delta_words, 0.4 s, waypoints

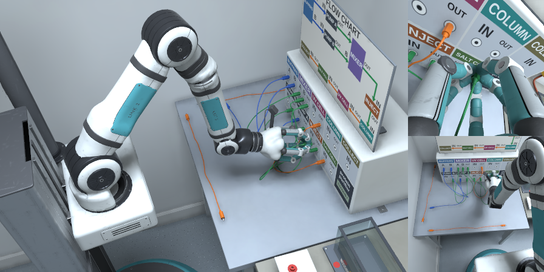R 202 1008 903, 94 31 13, 3 30 -95, 7, tips 0 -12 143, 12 -4 143, 6 9 142, -6 9 142, -11 -4 142. Camera 1170, -7 72 69, 99 10 0

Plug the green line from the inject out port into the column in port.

R right 31 up 1 away 15 tipaway 1 ccw 8 tipright 5 close 7t500514490i479507485m487482484r512482485l521508484
